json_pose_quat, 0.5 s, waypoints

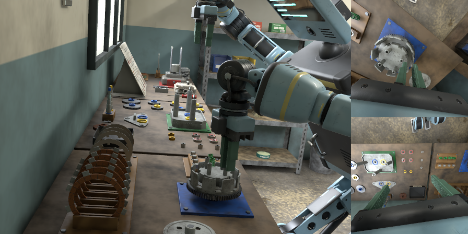R 458 -295 361, 0 0 -100, 0 100 0, 110. L 561 247 115, -1 1 -100, -15 99 1, 15. Base. Camera 945 1064 434, -28 -93 -24, -96 27 8
{"right": {"position": [0.458, -0.295, 0.361], "rotation": [0.000, 0.000, 1.000, 0.000], "gripper": 0.110}, "left": {"position": [0.561, 0.247, 0.115], "rotation": [0.003, 0.076, -0.997, -0.005], "gripper": 0.015}, "base": [0.000, 0.000, 0.000]}

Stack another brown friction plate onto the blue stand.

{"right": {"position": [0.458, -0.296, 0.361]}, "left": {"position": [0.566, 0.211, 0.131], "rotation": [-0.003, -0.070, -0.998, 0.005]}}
